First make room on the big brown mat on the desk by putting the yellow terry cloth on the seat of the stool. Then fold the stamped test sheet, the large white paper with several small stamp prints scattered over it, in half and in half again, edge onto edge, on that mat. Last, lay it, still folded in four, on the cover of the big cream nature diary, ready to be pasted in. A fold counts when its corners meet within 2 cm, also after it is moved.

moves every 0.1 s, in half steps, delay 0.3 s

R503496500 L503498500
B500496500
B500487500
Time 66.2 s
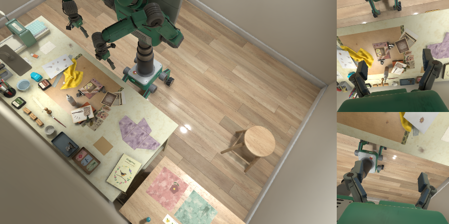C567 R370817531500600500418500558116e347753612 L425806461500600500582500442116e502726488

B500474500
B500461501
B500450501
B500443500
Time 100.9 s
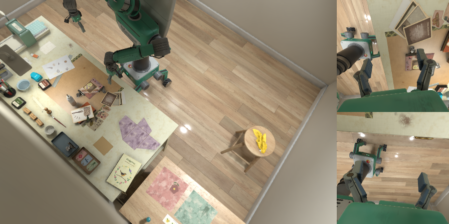C567 R352845573500600500434500576116e351781654 L430844459500600500445500416100e514758462

B509473479
B505484488
hold
hold
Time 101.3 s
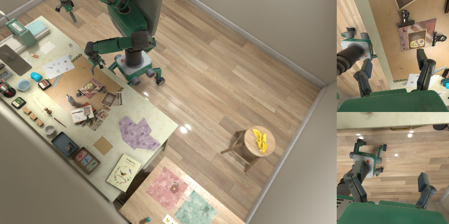C567 R335845596501600499442501582116e341780677 L402844475501600499437500422100e484759469

hold
hold
hold
hold
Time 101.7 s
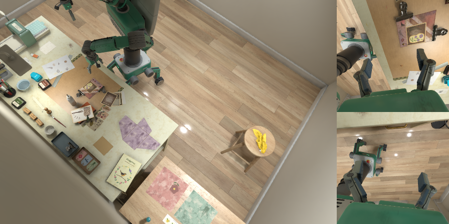C567 R334845598500600500443500582116e340779681 L400845476500600500436500423100e479759471

hold
hold
hold
R505502487502492505496 L491502504500510500500
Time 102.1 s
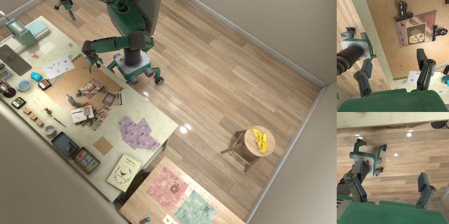C567 R333845598500600500443500582116e340780682 L399844476500600500436500423100e478759471

R507506472502484510490 L478506513502520501500
R510510458502478514500 L466510519504528500500
R512512450503474520483 L461510520504532500500
R512514446503472520500 L458510521502536501500
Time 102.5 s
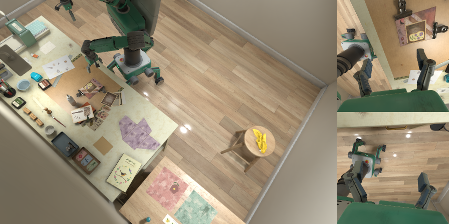C567 R334846597498600501440498580116e339780681 L397845478500600500432500426100e477759471

R511514447503472520485e495480435 L457512523502536501500
R513514448502470519500e495484435 L456512525504536500500
R513514448502470519493e500482435 L456512525504536500500
R511512447501472521500e503484432 L457510523504536502500
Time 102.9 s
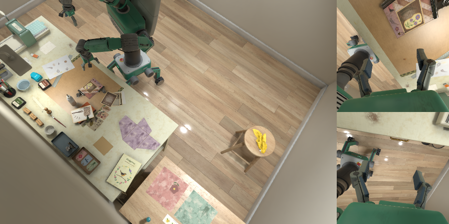C567 R335849586484599502426487566095e339773668 L388848482501600502416502446100e468762470

R511512447503472521494e505488433 L457510523504536502500
R513514448503472520500 L457510523504536502500
R513514448502472519494 L457512523504536502500
R511512447502470519500 L457512523504536502500
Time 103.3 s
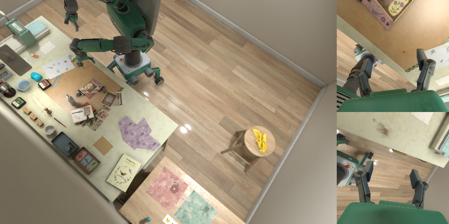C567 R338853574469595498417474548082e339769653 L378851487502600505404503471100e457767469

R510512449503470520493 L458512526502536501500
R510514449503472520500e509500437 L456510525502536501500
R512514450502472519494e508504439 L456510525504534500500
R513514448502470519500e510504440 L457512523504534500500
